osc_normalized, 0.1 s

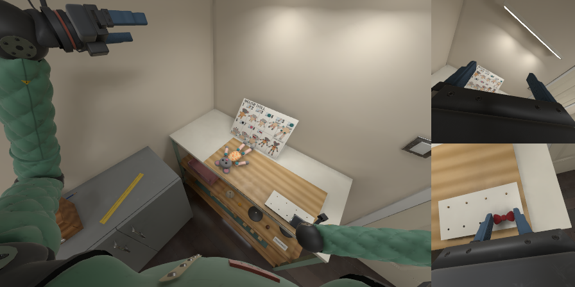R 374 -393 856, 46 -37 -81, -62 -78 0, 44. L 579 246 1558, 76 -64 -7, -58 -73 37, 110. Base. Camera 140 5 1618, 69 5 -72, 7 -100 0

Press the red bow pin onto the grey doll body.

[0.051, 0.046, 0.031, 0.000, 0.000, 0.000, 0.38, -0.002, -0.001, 0.001, 0.000, 0.000, 0.000, -1.00, 0.000, 0.000, 0.000]
